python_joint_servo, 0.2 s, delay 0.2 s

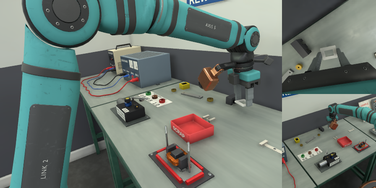R joints 12 15 92 -2 66 -160, 807 -162 55, 10 -6 -99, -52 -85 0, 48. Camera 129 -408 357, 58 74 -34, 75 -65 -12
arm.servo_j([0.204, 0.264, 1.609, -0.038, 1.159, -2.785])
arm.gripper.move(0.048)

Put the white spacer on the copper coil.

arm.servo_j([0.226, 0.058, 1.809, -0.074, 1.195, -2.364])
arm.gripper.move(0.041)
